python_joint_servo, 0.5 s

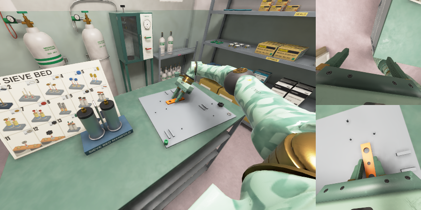R joints 94 53 -104 39 -74 97 -132, 575 -461 25, 9 53 -84, 99 -16 0, 29. L joints 157 74 -128 110 154 -127 78, 409 406 232, 0 0 -100, 0 -100 0, 110. Torso joints 275. Base. Head -34 40. Camera 162 -48 459, 63 -43 -65, -56 -83 0
right.servo_j([1.647, 0.920, -1.811, 0.678, -1.297, 1.701, -2.303])
right.gripper.move(0.029)
left.servo_j([2.741, 1.287, -2.240, 1.913, 2.685, -2.208, 1.353])
left.gripper.move(0.110)
torso.move(0.275)
base.move(0.000, 0.000, 0.000)
head.move(-0.598, 0.701)

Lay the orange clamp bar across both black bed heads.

right.servo_j([1.675, 0.938, -1.814, 0.713, -1.311, 1.709, -2.281])
right.gripper.move(0.019)
left.servo_j([2.742, 1.288, -2.241, 1.914, 2.685, -2.210, 1.354])
head.move(-0.596, 0.701)
